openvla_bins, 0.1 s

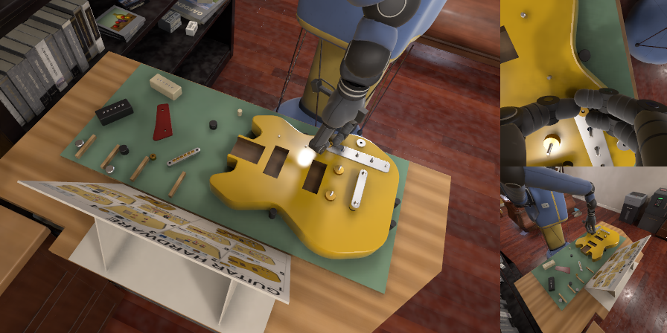R 189 -58 823, -8 53 84, 69 -59 43, 0, tips 0 -15 159, 15 -1 155, -15 13 161. Base. Camera 716, 8 -52 -85

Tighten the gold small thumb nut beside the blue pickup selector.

129 128 128 127 135 140 0 128 128 128 128 128 128 128 128 128 128 128 128
